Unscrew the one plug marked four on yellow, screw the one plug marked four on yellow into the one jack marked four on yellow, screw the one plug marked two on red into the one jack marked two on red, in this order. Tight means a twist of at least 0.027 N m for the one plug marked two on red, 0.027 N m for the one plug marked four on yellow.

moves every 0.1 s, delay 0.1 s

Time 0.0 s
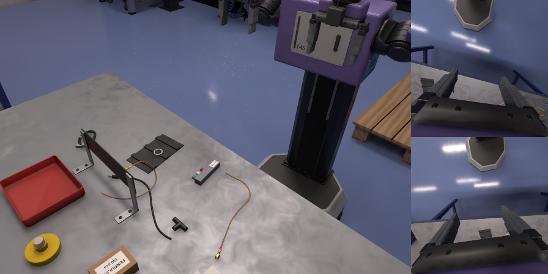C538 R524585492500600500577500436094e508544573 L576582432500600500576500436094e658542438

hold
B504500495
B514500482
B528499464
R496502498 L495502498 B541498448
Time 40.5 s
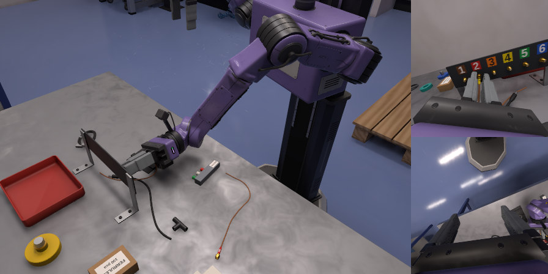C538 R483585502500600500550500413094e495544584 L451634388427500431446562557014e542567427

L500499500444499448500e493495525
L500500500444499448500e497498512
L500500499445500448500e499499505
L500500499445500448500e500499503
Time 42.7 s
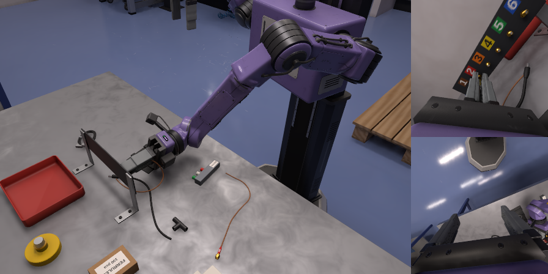C538 R483585502500600500550500413094e495544584 L451633388427500431462584540008e546571417

L500500500556500552500e516524465
L500500500556500552500
L500500500556500552500e516528470
L500500500556500552500
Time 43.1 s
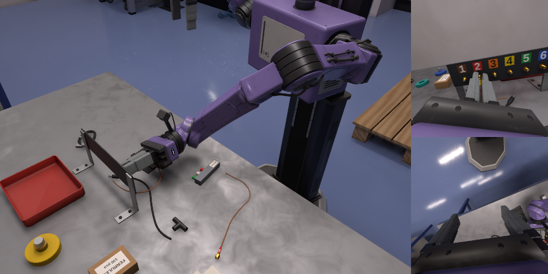C538 R483585502500600500550500413094e495544584 L451633388427500431432515572008e551578407

L500500500556500552500
L500500500556500552500e512522483
L500500500556500552500e508512490
L500500500556500552500e503506496
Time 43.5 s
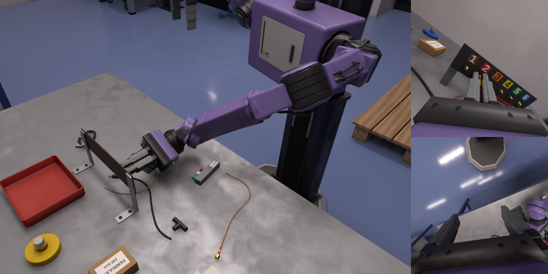C538 R483585502500600500550500413094e495544584 L451633388428500431447437557008e555585401

L500500500556500552500e502502498
L500500500554500549500e501500499
L500500500540500536500
L500500500523500521500
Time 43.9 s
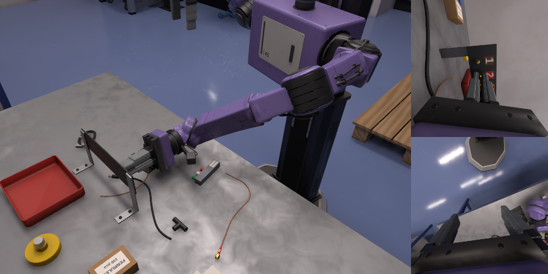C538 R483585502500600500550500413094e495544584 L451633388428500431492401508008e555586400

hold
hold
hold
hold
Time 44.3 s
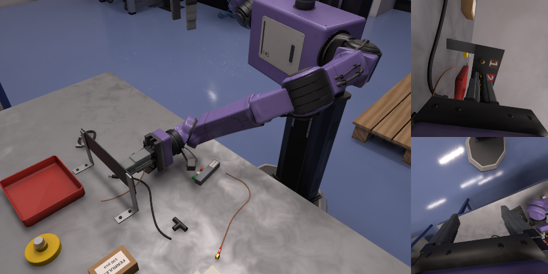C538 R483585502500600500550500413094e495544584 L451633388428500431500400500008e555586400

L501500501
L502500502
hold
hold
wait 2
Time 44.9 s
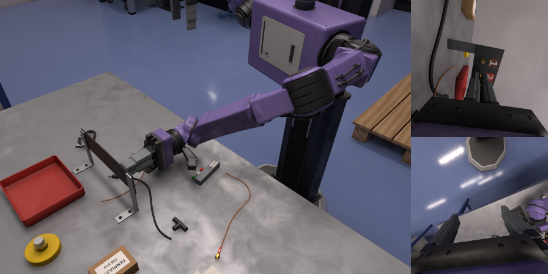C538 R483585502500600500550500413094e495544584 L451633388428500431500400500008e555586400

L501500501
L502500502
L505500505
L506500508
L502500512502500502500
L495499516505500505500
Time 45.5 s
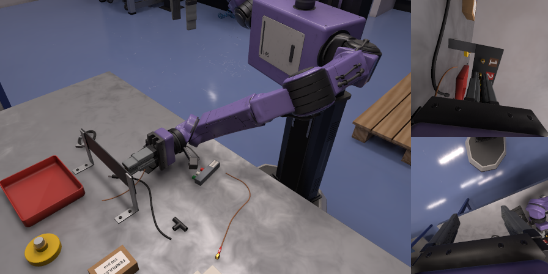C538 R483585502500600500550500413094e495544584 L453633390428500431500400500008e556586400

L486500522509500508500
L479500526511500510500
L474500529512500512500
L474500527512500511500
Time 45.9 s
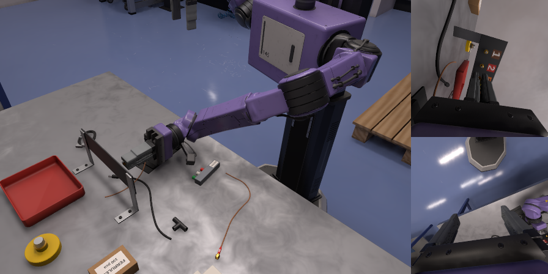C538 R483585502500600500550500413094e495544584 L448633396428500431508401491008e551589404

L478500519509500509500
L483500509506500505500e489502514
L489500501e492496511
L493500498e495493508
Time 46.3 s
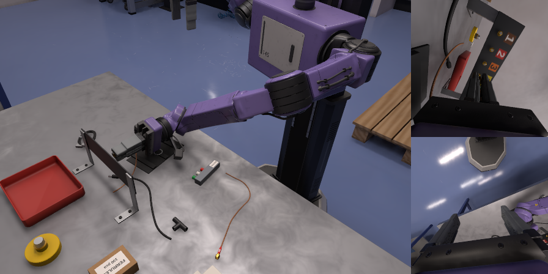C538 R483585502499600500550500413094e495544584 L441633402428500431518403482008e546591409

L496500498
hold
hold
hold
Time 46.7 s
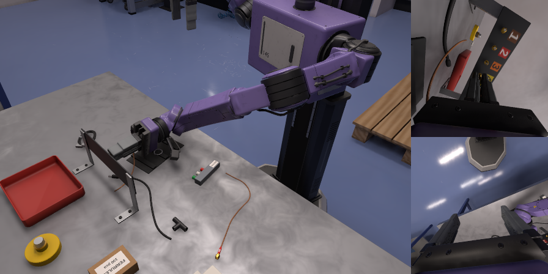C538 R483585502500600500550500413094e495544584 L440633401428500431518403481008e545590410

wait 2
L499500499
L498500498
L497500497
L497500498
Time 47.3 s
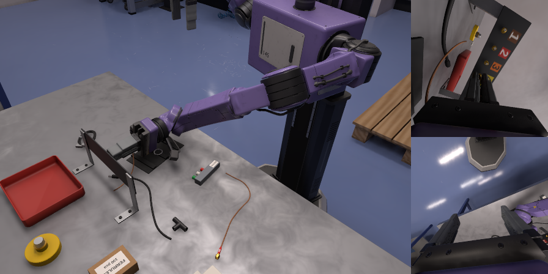C538 R483585502500600500550500413094e495544584 L439633401428500431518403481008e545590411

L497500498
L498500498
hold
hold
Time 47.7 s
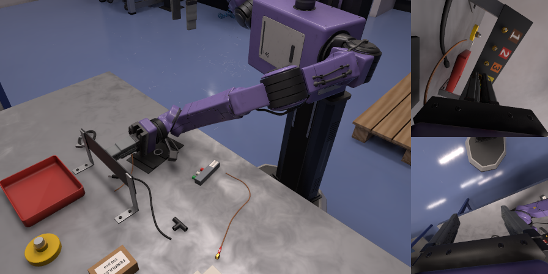C538 R483585502499600500550500413094e495544584 L439633400428500431518403482008e545590411

hold
L499500499483500484500
L499500499466500469500
L499500499452500455500e492478517
L499500499447500450500
